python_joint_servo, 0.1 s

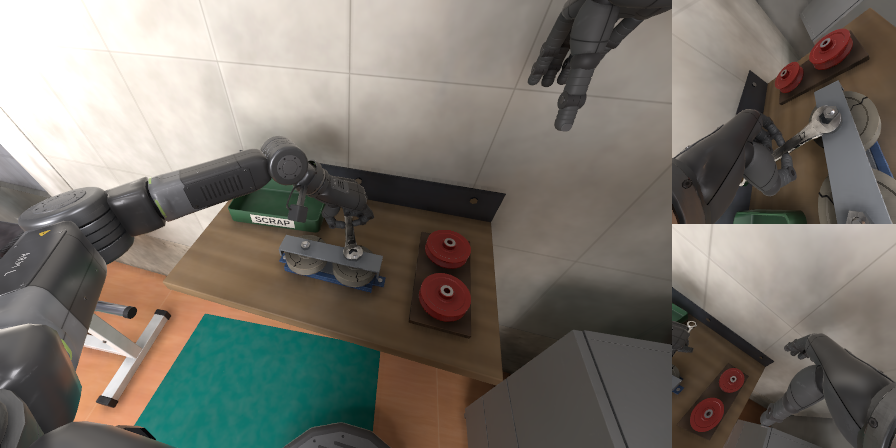R joints 116 36 -74 99 -99 100 -120, 473 -160 1264, 0 0 -100, 100 0 0, 96, tips 15 -12 123, 21 106 124, 4 106 125, -13 107 122, -28 104 102. L joints 70 42 -74 94 87 -52 -28, 514 84 936, 13 -3 -99, -31 95 -7, 6, tips 19 -31 107, 18 -59 108, 7 -45 63, -10 -42 55, -22 -42 51. Torso joints 322. Base. Head 14 46. Camera 81 -2 1415, 66 18 -73, 24 -97 -2
right.servo_j([2.020, 0.637, -1.288, 1.729, -1.731, 1.754, -2.098])
right.gripper.move(0.096)
right.move_thumb(0.015, -0.012, 0.123)
right.move_index(0.021, 0.106, 0.124)
right.move_middle(0.004, 0.106, 0.125)
right.move_ring(-0.013, 0.107, 0.122)
right.move_little(-0.028, 0.104, 0.102)
left.servo_j([1.213, 0.734, -1.288, 1.643, 1.511, -0.900, -0.492])
left.gripper.move(0.006)
left.move_thumb(0.019, -0.031, 0.107)
left.move_index(0.018, -0.059, 0.108)
left.move_middle(0.007, -0.045, 0.063)
left.move_ring(-0.010, -0.042, 0.055)
left.move_little(-0.022, -0.042, 0.051)
torso.move(0.322)
base.move(0.000, 0.000, 0.000)
head.move(0.245, 0.802)

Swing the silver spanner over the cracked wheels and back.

left.servo_j([1.219, 0.729, -1.278, 1.613, 1.536, -0.911, -0.524])
left.gripper.move(0.000)
left.move_thumb(0.018, -0.036, 0.105)
left.move_index(0.019, -0.053, 0.104)
left.move_middle(0.007, -0.044, 0.063)
left.move_ring(-0.010, -0.042, 0.056)
